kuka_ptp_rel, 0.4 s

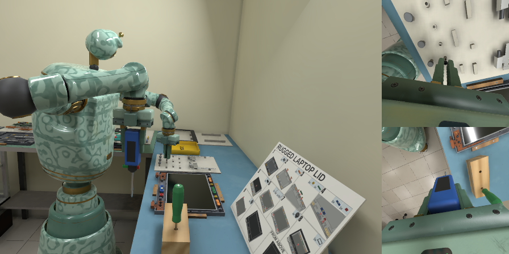R joints 135 81 -110 127 -120 123 -88, 363 -363 247, 0 0 -100, 100 1 0, 42. L joints 82 45 -93 121 -140 101 114, 398 171 45, 0 1 -100, 92 -38 0, 8. Torso joints 288. Base. Camera 565 -1100 488, -4 98 -21, 100 6 7

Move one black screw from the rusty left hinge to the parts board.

R: GRIP(31.9)
L: PTP_REL {A1 -0.67, A2 0.01, A3 -0.16, A4 -0.41, A5 -0.30, A6 -0.74, A7 -0.12}
L: GRIP(7.3)
